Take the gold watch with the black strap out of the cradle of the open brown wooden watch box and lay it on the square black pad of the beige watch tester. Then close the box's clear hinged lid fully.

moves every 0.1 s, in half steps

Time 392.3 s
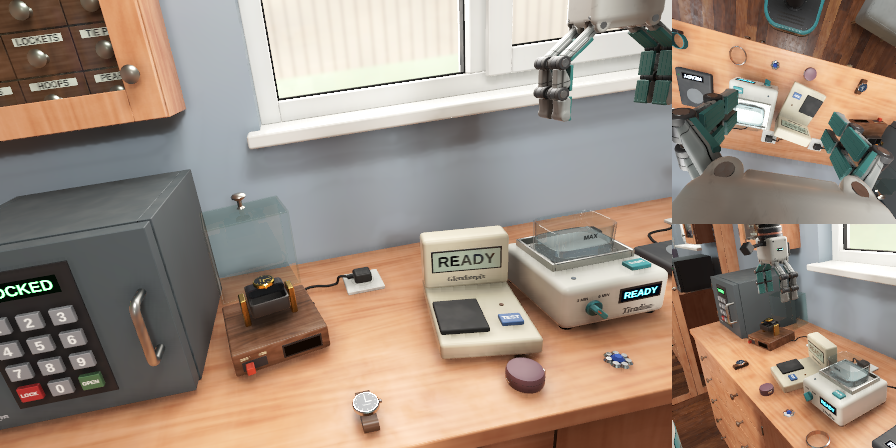C522 R582524379500600500401500485120e603412272

R501498497
R492500502500496500500
R478504510500490500492
R459512520500482500500
R438518529500472500492
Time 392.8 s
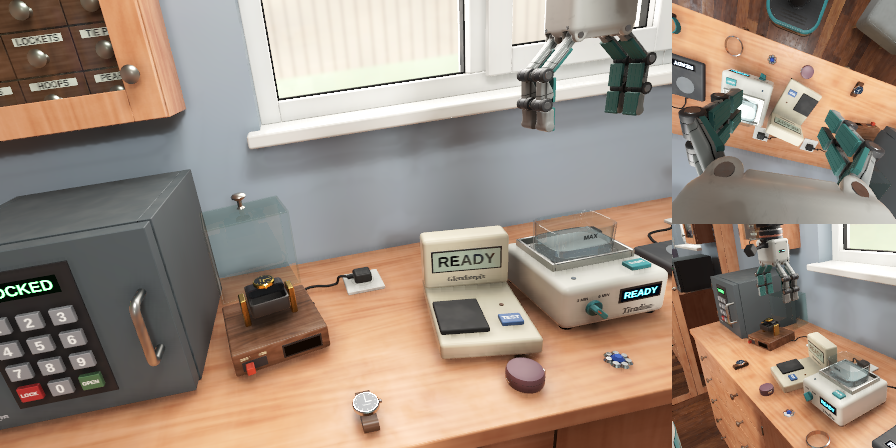C522 R575526383501600500403500475110e602413277

R423520534501466502500
R416522534501464502494
R416522529501464502500
R415520528501464502495
R415520523501464502500
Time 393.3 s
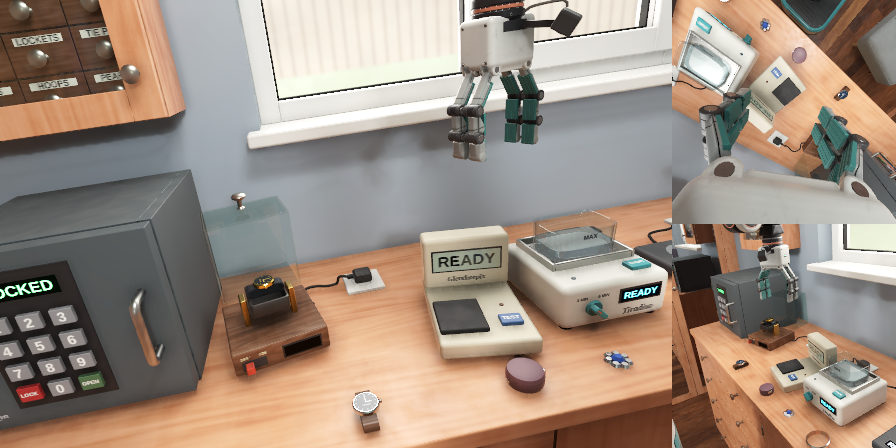C522 R551533392500600500418500443095e593417292

R414522521501464502496
R412520518501464502500
R412518513500464500496
R413518511500464500500
R412520509499462503496
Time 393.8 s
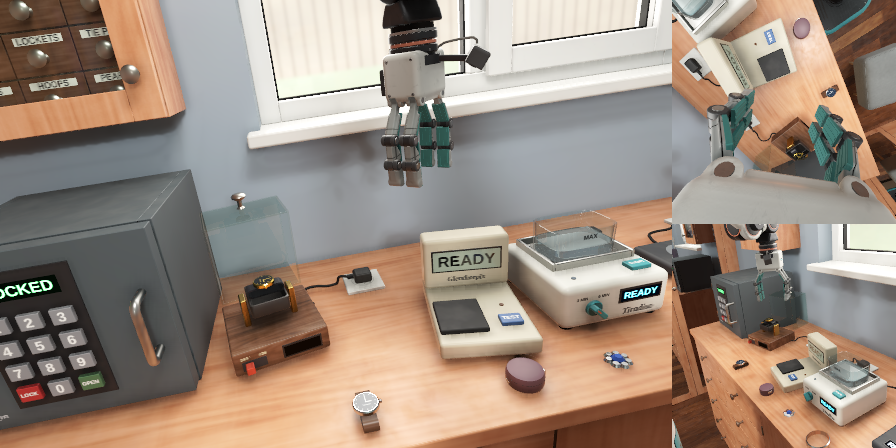C522 R525539396501600500443500418085e581423304

R411520507499464503500
R410518505501464502495
R410518505501464502500
R410518505501464502496
R412518504501464502500
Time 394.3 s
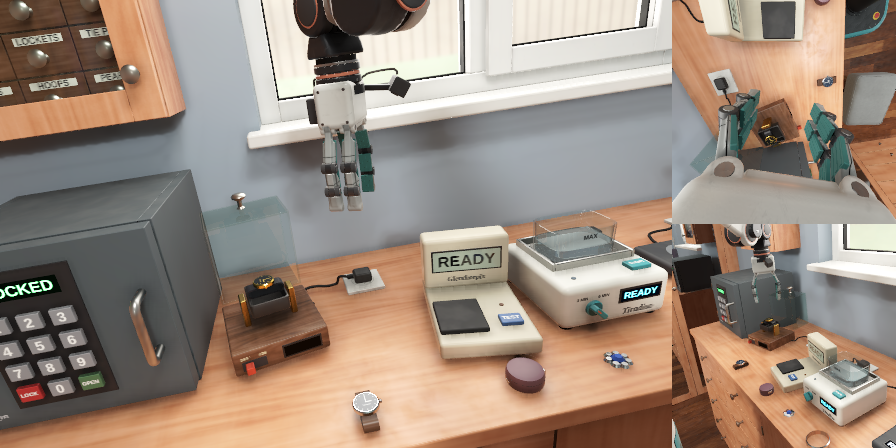C522 R499546398501600500475500403075e567432312

R412518504501464502496
R413520511501464502500
R415524516499464503500
R420530520499464503500
R426532526501464502500
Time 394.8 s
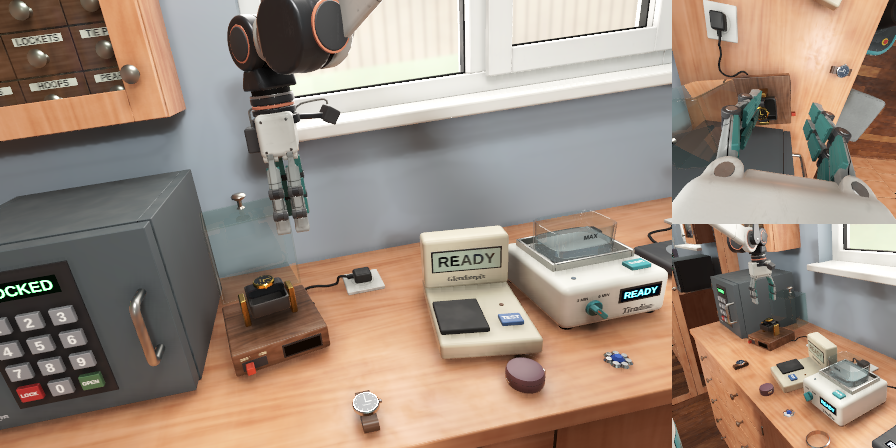C522 R475554403500600499510499401070e553446320

R431534532501464502500
R438536538501466502500
R452532533501474502500
R469522523501482502500
R486508512501490502500
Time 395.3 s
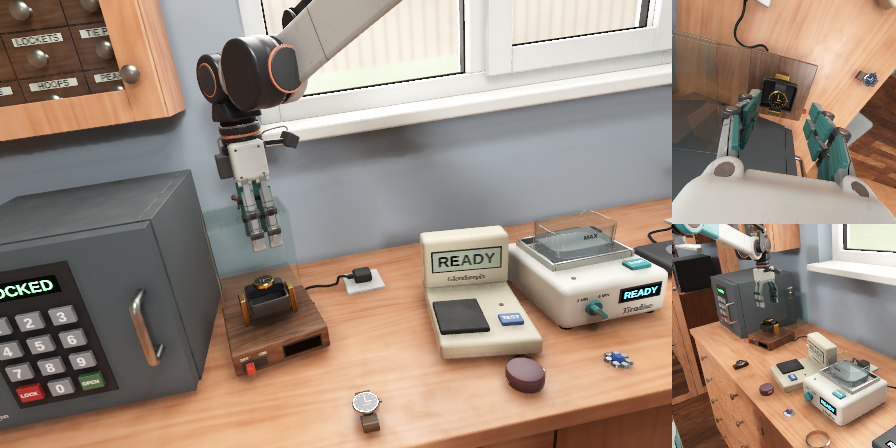C522 R460563411501600499535499406070e542464328

R497500504501496502500
hold
hold
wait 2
R504494498
R504492495
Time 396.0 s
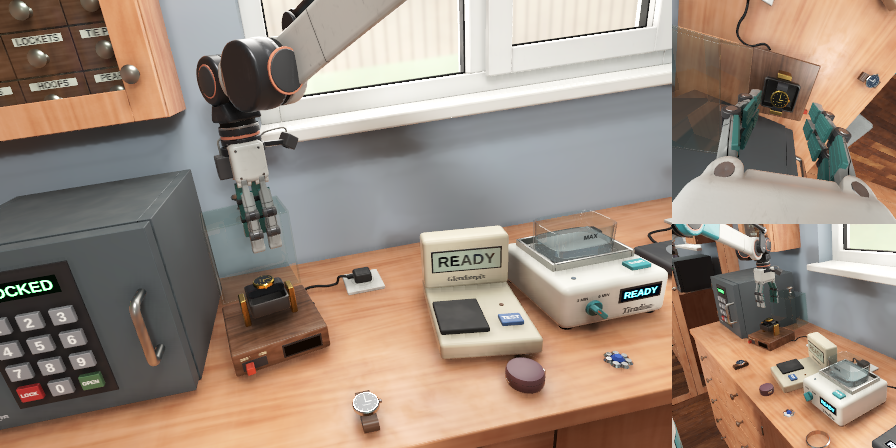C522 R460563412500600500536500407071e542465329

R504492495
hold
hold
R497516499500500500497
R493536499
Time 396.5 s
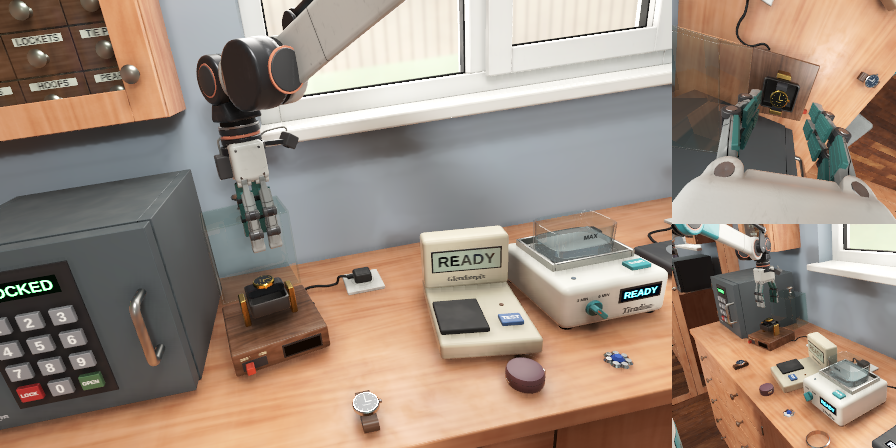C522 R460564411500600500536500407070e541465329

R488554499500502500493
R488564499500502500494
R493560499
R497546499501502502500
R501536497
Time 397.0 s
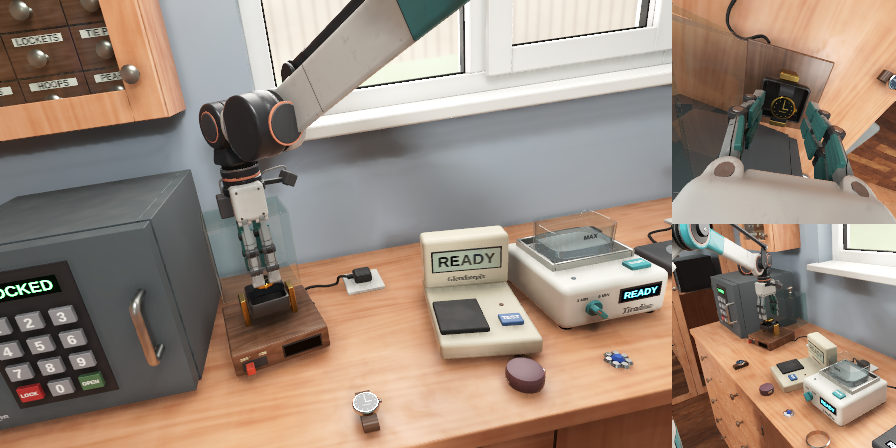C522 R457580412500600500534500406061e537475332

R504528498
R502514499
R502502499
hold
R504494498500500500464
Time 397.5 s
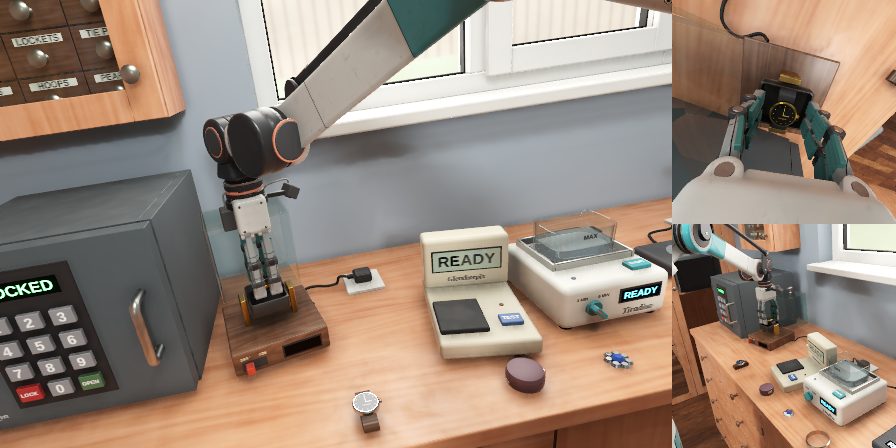C522 R457585412500600500534500406061e537478332

hold
hold
hold
hold
hold
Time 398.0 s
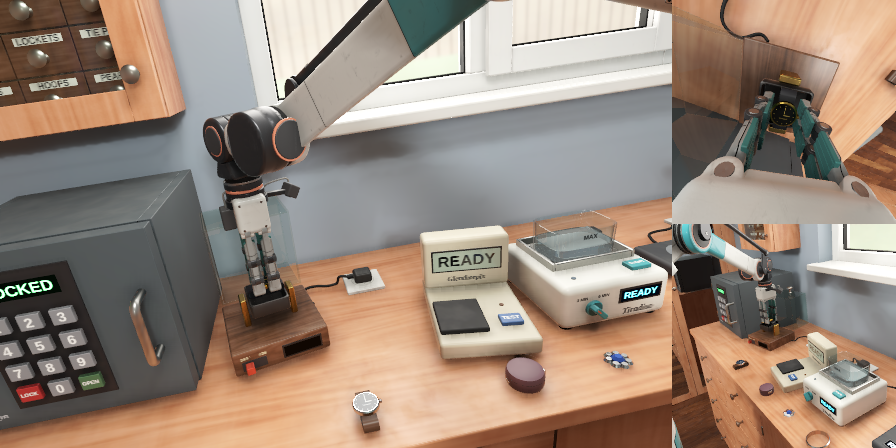C522 R457584412500600500534500406036e537478332

hold
hold
R501478497
R504458498
R518438495500508500500
R532430492500516500500
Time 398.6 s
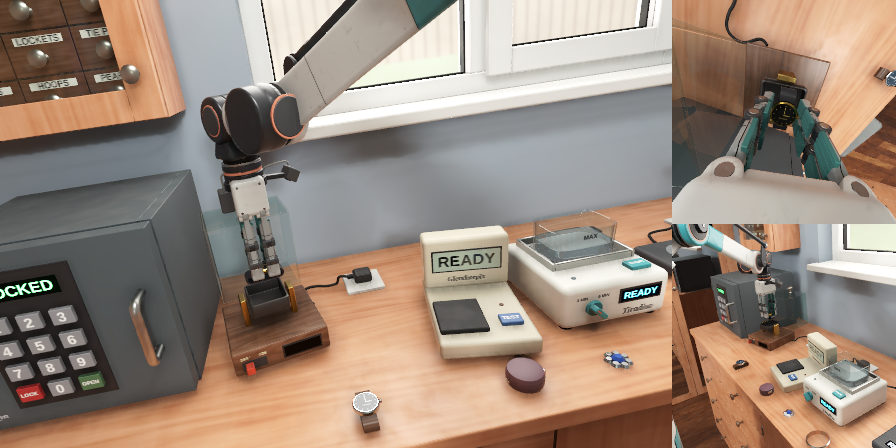C522 R459575411500600500530500405036e539472331

R546450489500526500500
R555480489500534500500
R560494488500536500500
R561496487499536498500
R563496487499536498500
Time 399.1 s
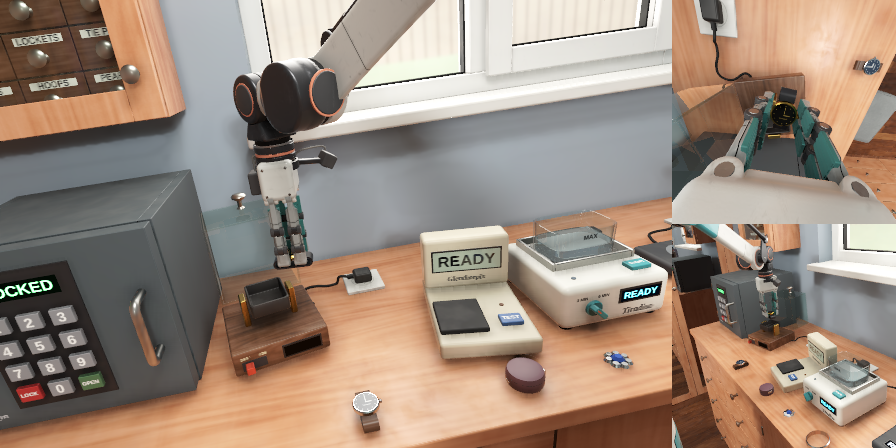C522 R474571409500600500498500400036e547458328

R562496485500538500500
R562496485500538500500
R561496487499536498500
R561496487499536498500
R561496487500536500500
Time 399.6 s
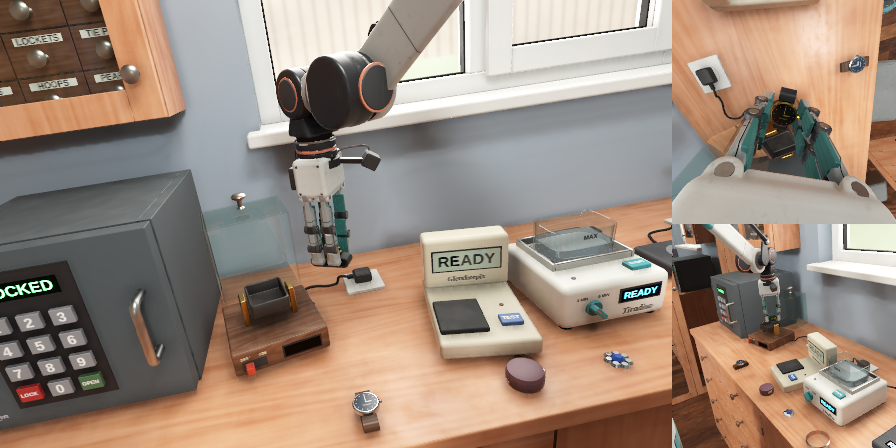C522 R491571405500600500463500407036e555449326

R563496487500536500500
R562496485499536498500
R561496487499536498500
R561496487500536500500
R563496487500538500500
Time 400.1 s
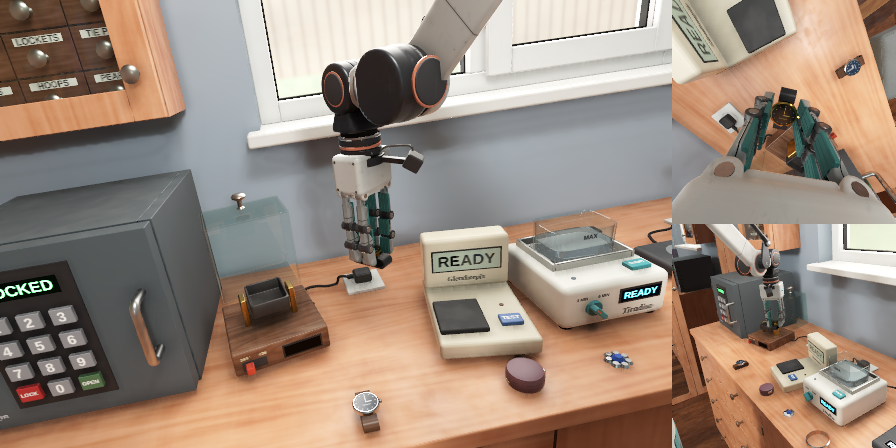C522 R508571402500600500433500426036e563442323

R563496487500538500500
R561498487500536500500
R560498488499536498500
R555504489499536498500
R554510491500536500500
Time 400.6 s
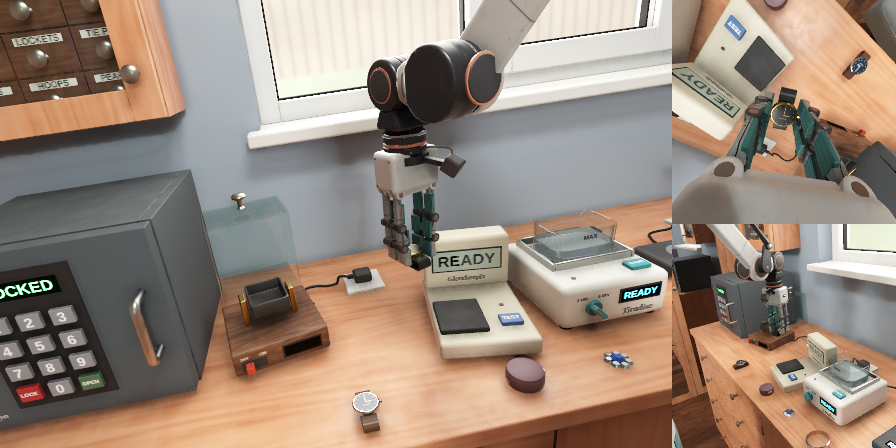C522 R524572399500600500411500454036e570437322

R553518492500536500500
R549522494500536500500
R546528496500536500500
R545532499499536498500
R540534499499536498500
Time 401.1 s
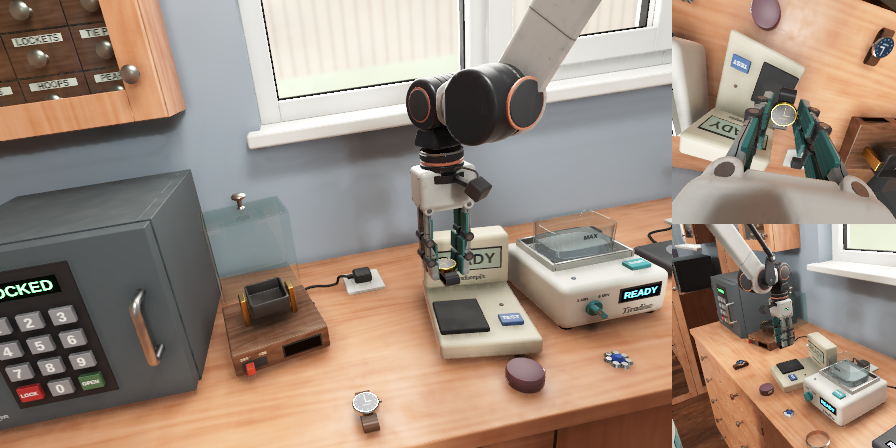C522 R537581399500600500401500488036e573438325

R538532498500532500500
R529522498500524500500
R520512499500516500500
R511504499
hold
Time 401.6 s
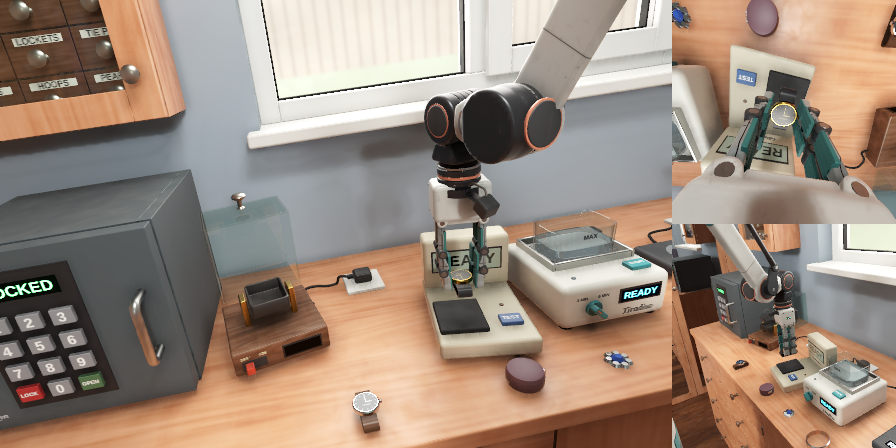C522 R542586399500600500400500505036e575441329

hold
R502510499
R502524499500502500500
R501534502
R500538500
R502532499
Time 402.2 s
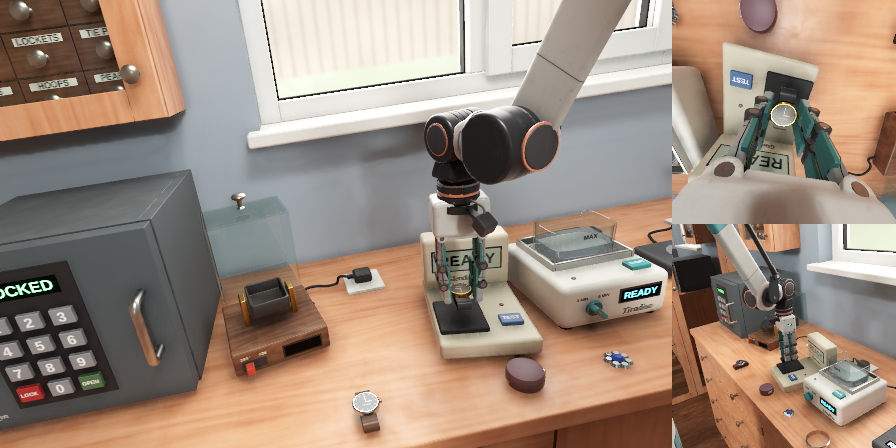C522 R542594399500600500400500506036e572446333

R502520499
R504514498
R504512498500502500523
R502506499
hold
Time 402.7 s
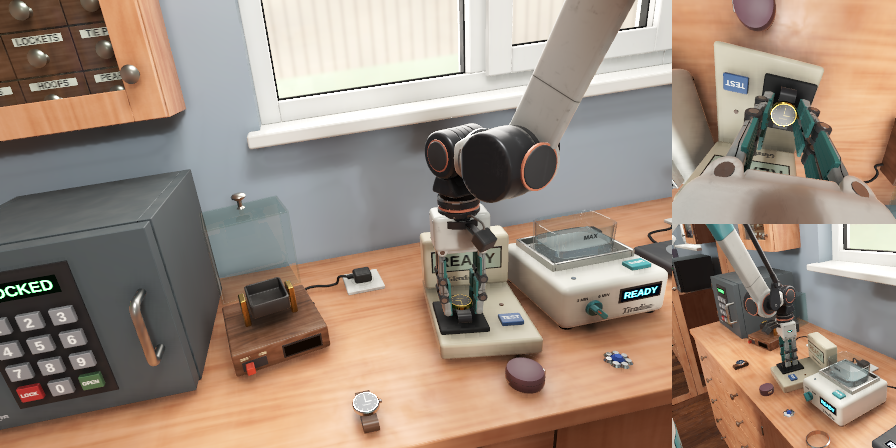C522 R542598399500600500400500506036e571449336

hold
hold
hold
hold
hold
hold
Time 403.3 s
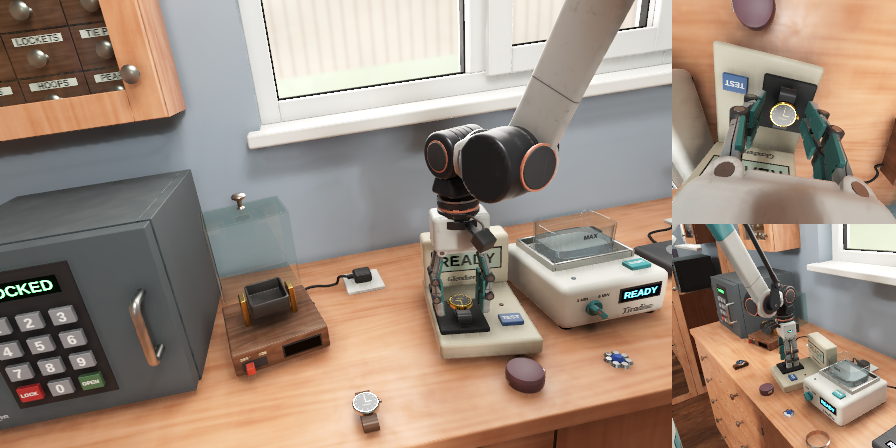C522 R542599399500600500400500506059e571449336

hold
R502480499
R502460499
R497436499503498501500
R490420503
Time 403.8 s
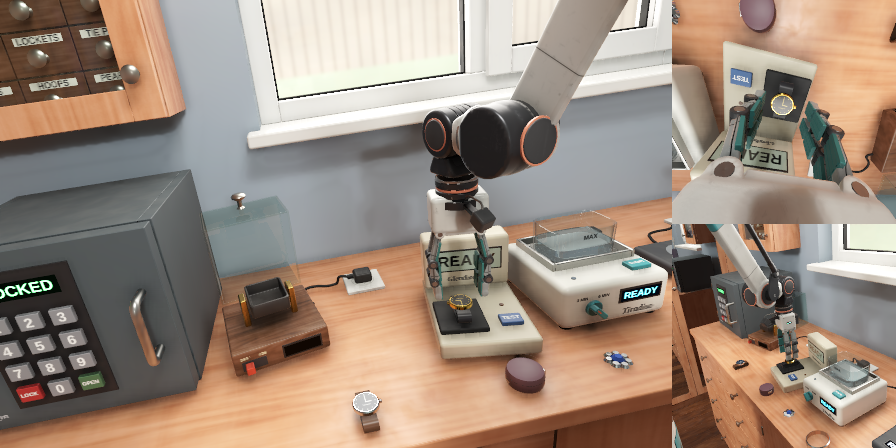C522 R541588400500600501400500505059e573444332

R472416511507494501500
R451422522513492502500
R433436532515490503500
R424448536517486502500
R420454536518486504500
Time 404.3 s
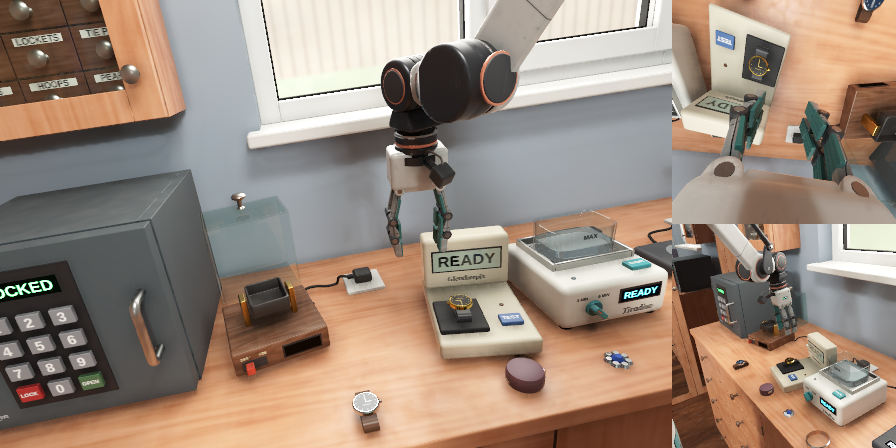C522 R524571407498599512400499496059e572436322

R420454536518486504500
R420452536520486503500
R417452536521486505500
R418454537521486505500
R418454537520486503500
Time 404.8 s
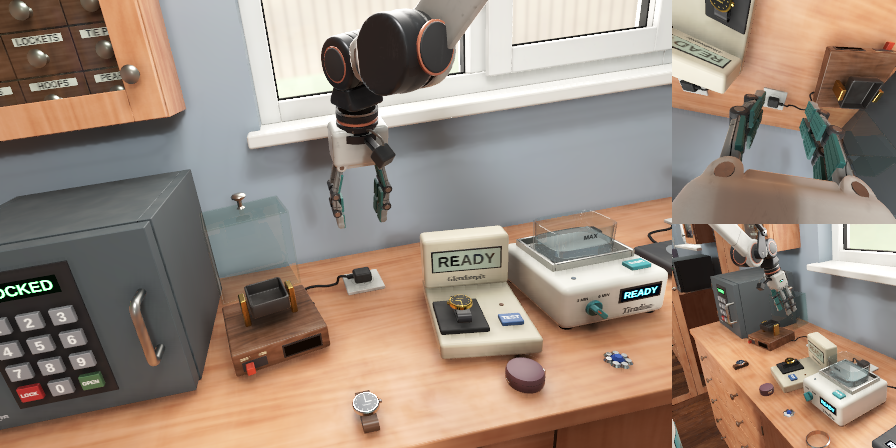C522 R501558418493596528402498483059e566437318

R418454537520486503500
R418454537519486506500
R418456537518486504500
R418458537518488504500
R413466537515490503500
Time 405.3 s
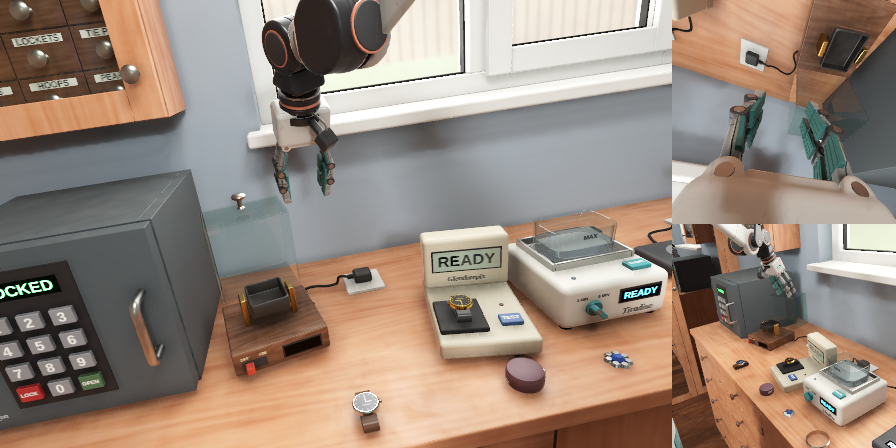C522 R478547428487590542404499471059e559441318

R412472538513490502500
R410480539511492503500
R413486540508496502500
R415492537506498503500
R422498533504498503500
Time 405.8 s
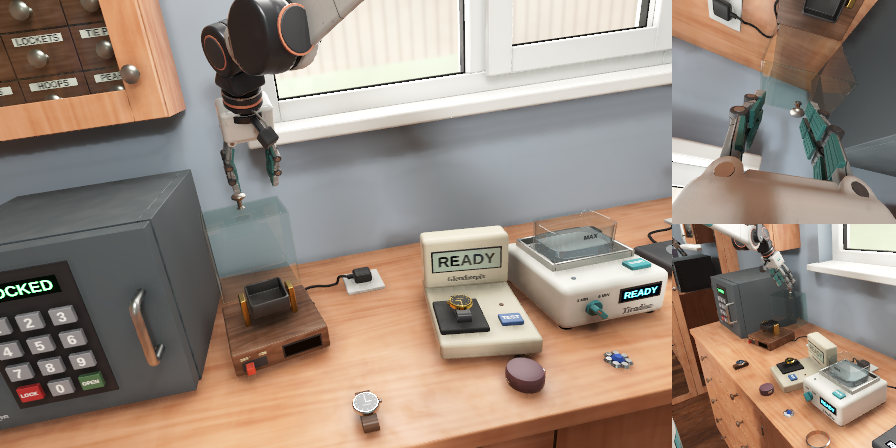C522 R454544439484587546406500466059e547455324

R443500526
R463500515
R483498507
hold
hold
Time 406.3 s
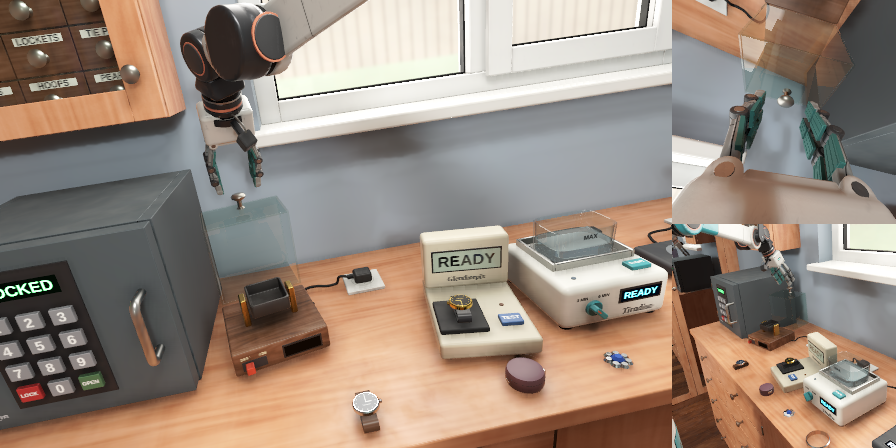C522 R446544442483587547406500466059e541465328

R498508505
R495520512
R493530517
R493532517
R496526514
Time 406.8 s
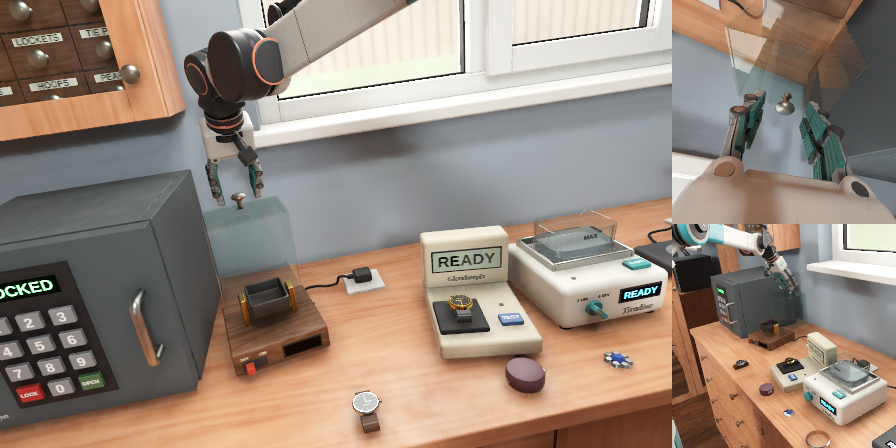C522 R444552447483587547406500466059e539472331

R499518510
R502508504
hold
hold
R501494497500498500462
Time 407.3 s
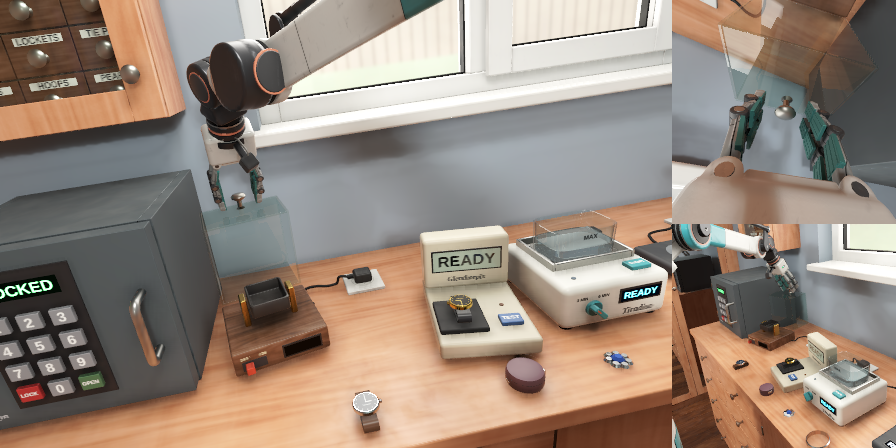C522 R444554448483587547406500466059e538475332

hold
hold
R504496498
hold
hold
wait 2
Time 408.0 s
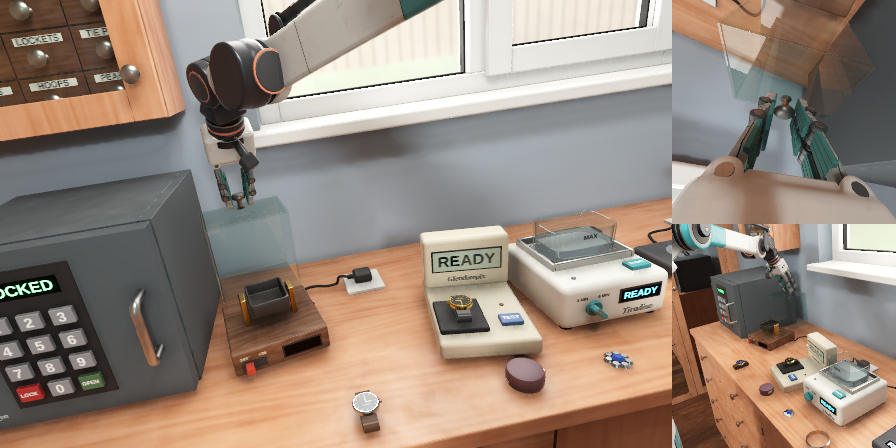C522 R444554448483587547406500465028e538475332

R509492484500500500490
R515486465
R524482444
R528482430497500499500
R531488427
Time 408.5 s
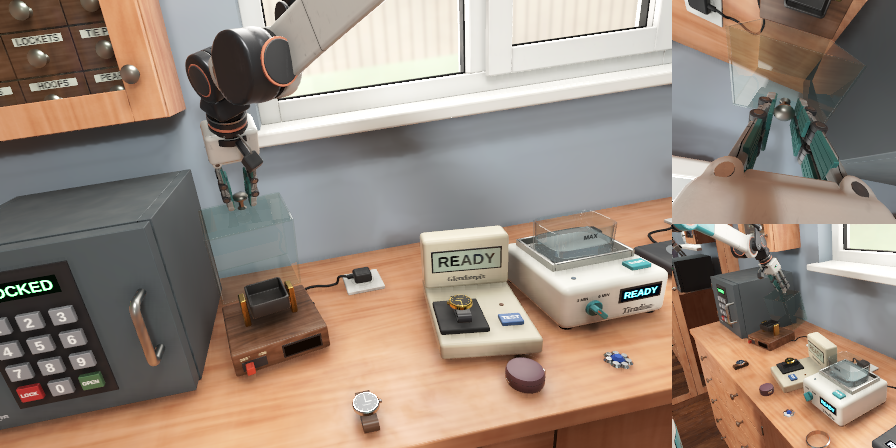C522 R448551435482586547406500465028e542461326

R531494427496502497500
R532500424
R533506426495500498500
R531512427495500498500
R530518429
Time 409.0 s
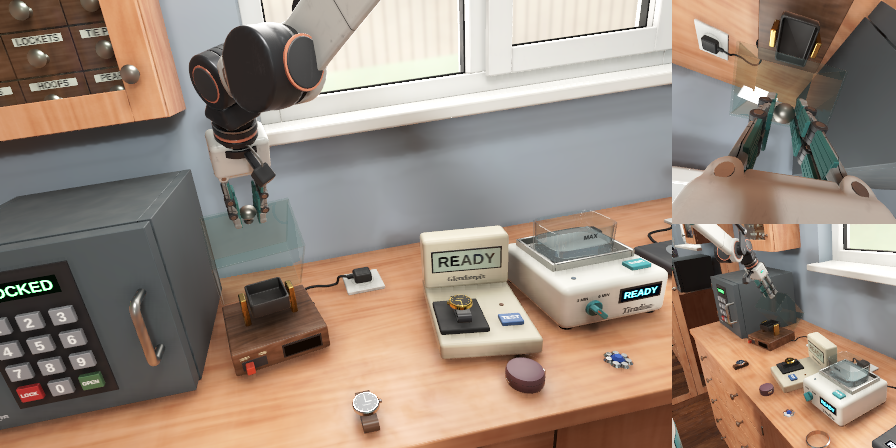C522 R456554415483588545406499465028e547447316

R528524430496500497500
R529530432
R528536435496500497500
R525540437496500497500
R523546442496500497500
